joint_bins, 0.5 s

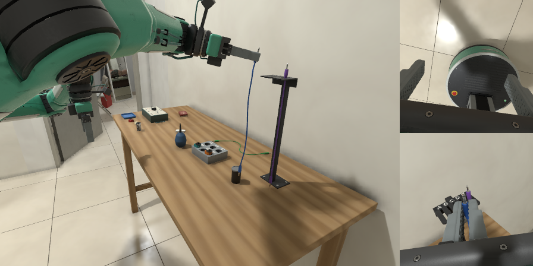R joints 122 19 -113 73 -135 82 89, 832 -209 404, 81 -55 -23, -56 -83 2, 8. L joints 74 47 -55 125 94 -115 76, 454 211 130, 0 0 -100, 0 -100 0, 110. Torso joints 471. Camera 399 -635 427, 50 78 -37, 84 -53 1

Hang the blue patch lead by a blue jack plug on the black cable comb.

111 116 110 110 82 115 155 0 128 128 128 128 128 128 128 255 128
